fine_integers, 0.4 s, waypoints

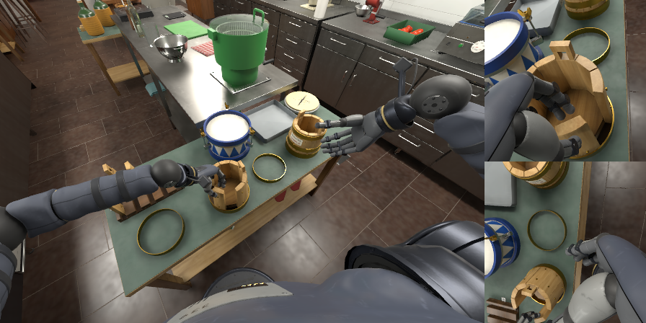R 415 -320 1176, 40 80 -45, 15 -54 -83, 96, tips 15 -12 123, 21 106 124, 4 106 125, -13 107 122, -28 104 102. L 438 -8 959, -23 -20 -95, -77 63 5, 28, tips 15 -26 124, 24 -68 125, 6 -68 126, -10 -41 65, -22 -40 58. Base. Head -14 53. Camera 122 -18 1528, 58 -14 -80, -24 -97 0
41452,-32012,117581,-20716,862,-5246,9600,1495,-1204,12306,2111,10569,12422,395,10637,12531,-1254,10675,12161,-2816,10440,10220,43777,-784,95855,12236,-25592,1194,2772,1473,-2551,12419,2369,-6813,12512,644,-6833,12566,-982,-4078,6530,-2199,-3988,5814,0,0,0,-2442,9270

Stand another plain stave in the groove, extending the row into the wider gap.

41442,-31996,117585,-20717,863,-5247,9600,1492,-1200,12307,2112,10562,12425,393,10631,12533,-1256,10666,12164,-2816,10434,10224,44813,4776,97746,11445,-26447,1154,2792,1483,-2561,12420,2366,-6820,12510,636,-6910,12573,-982,-3990,6559,-2100,-3987,5940,0,0,0,-2442,9270
